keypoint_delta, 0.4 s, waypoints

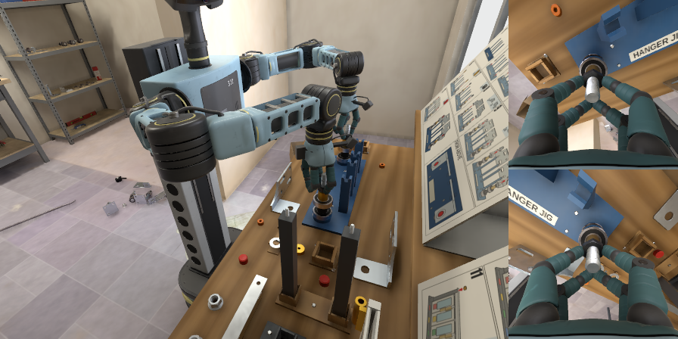R 119 422 543, 0 100 -1, 15 -1 -99, 21, tips 18 -19 130, 19 18 131, -19 6 126, -19 -6 126. L 261 421 828, 0 100 0, -80 0 -59, 22, tips 19 18 131, 19 -20 131, -19 -7 127, -19 6 127. Base. Camera 543, -5 55 83, 100 10 0

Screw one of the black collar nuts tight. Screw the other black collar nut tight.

R506500517526499476474499524t500512496i500480492m500495498r500505498 L518500502508500536492500468t500494498i500510497m500497501r500503501 B500500500
